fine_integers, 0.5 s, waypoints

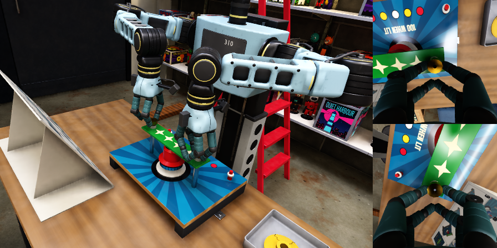R 451 34 166, 0 -1 -100, 92 40 0, 20, tips 18 -18 130, 19 18 131, -19 5 126, -19 -6 126. L 462 240 165, 0 0 -100, 12 99 0, 20, tips 19 18 131, 19 -18 131, -19 -6 127, -19 5 127. Base. Camera 850 576 534, -63 -60 -49, -73 68 10
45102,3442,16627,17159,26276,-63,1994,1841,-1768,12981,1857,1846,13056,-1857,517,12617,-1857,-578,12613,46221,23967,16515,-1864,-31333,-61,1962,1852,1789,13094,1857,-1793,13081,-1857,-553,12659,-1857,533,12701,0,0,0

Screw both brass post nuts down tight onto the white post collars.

42921,3944,16694,29537,10658,10,494,1849,-82,12285,1857,-906,11770,-1857,-831,11909,-1857,710,11915,44640,22292,16536,-20511,-23797,-39,477,1852,-241,12208,1857,880,11773,-1857,881,11826,-1857,-877,11945,-10,13,0
